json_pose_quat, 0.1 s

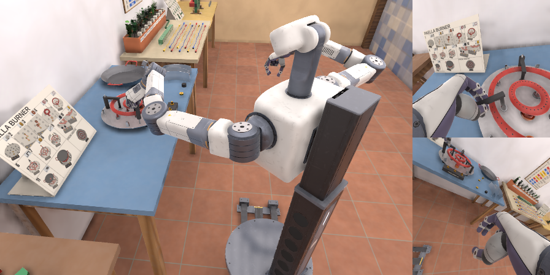R 420 -410 219, 0 0 -100, 94 34 0, 34, tips 15 22 124, 24 71 125, 6 71 125, -10 40 66, -22 40 60. L 769 225 131, 32 -8 -94, -24 -97 0, 6, tips 16 -35 125, 25 -56 126, 5 -56 125, -10 -43 56, -22 -42 51. Base. Camera -308 699 819, 59 -51 -63, -66 -75 -1
{"right": {"position": [0.420, -0.410, 0.219], "rotation": [0.000, 0.572, 0.820, 0.001], "gripper": 0.034, "thumb": [0.015, 0.022, 0.124], "index": [0.024, 0.071, 0.125], "middle": [0.006, 0.071, 0.125], "ring": [-0.010, 0.040, 0.066], "little": [-0.022, 0.040, 0.060]}, "left": {"position": [0.769, 0.225, 0.131], "rotation": [0.022, 0.979, -0.120, 0.166], "gripper": 0.006, "thumb": [0.016, -0.035, 0.125], "index": [0.025, -0.056, 0.126], "middle": [0.005, -0.056, 0.125], "ring": [-0.010, -0.043, 0.056], "little": [-0.022, -0.042, 0.051]}, "base": [0.000, 0.000, 0.000]}

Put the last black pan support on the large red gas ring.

{"right": {"index": [0.024, 0.072, 0.125], "middle": [0.006, 0.072, 0.125], "little": [-0.022, 0.040, 0.059]}, "left": {"position": [0.769, 0.224, 0.126], "gripper": 0.000, "thumb": [0.020, -0.060, 0.115], "index": [0.021, -0.043, 0.121], "middle": [0.005, -0.045, 0.118], "little": [-0.021, -0.041, 0.052]}}
